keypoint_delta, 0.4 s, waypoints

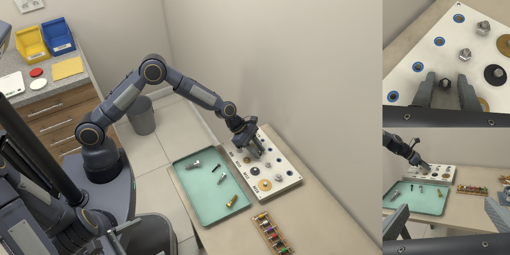R -199 760 293, 76 34 56, 61 -6 -79, 110. L 166 977 706, 56 73 -40, -58 0 -81, 32. Base. Camera 1023, -8 75 66, 99 11 0

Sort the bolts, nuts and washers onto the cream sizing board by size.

R500500500499500500499500500 L488468503465499478483499461 B500500500
